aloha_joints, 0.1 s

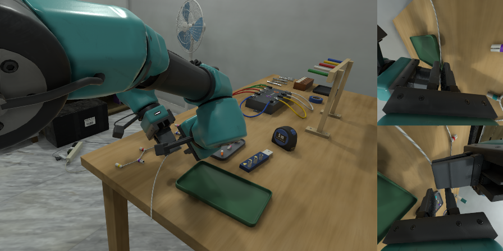R joints -11 73 45 33 50 -17, 838 37 845, 18 73 -66, -20 68 70, 23. L joints -5 64 62 37 47 -27, 793 50 836, 17 -73 -67, 18 69 -70, 8. Camera 493 -392 1172, 56 70 -45, 80 -59 8
[-0.083, 1.123, 1.074, 0.643, 0.820, -0.480, 0.09, -0.187, 1.276, 0.784, 0.578, 0.877, -0.299, 0.24]

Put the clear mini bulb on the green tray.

[-0.083, 1.123, 1.074, 0.643, 0.820, -0.480, 0.00, -0.187, 1.276, 0.783, 0.578, 0.878, -0.299, 0.19]
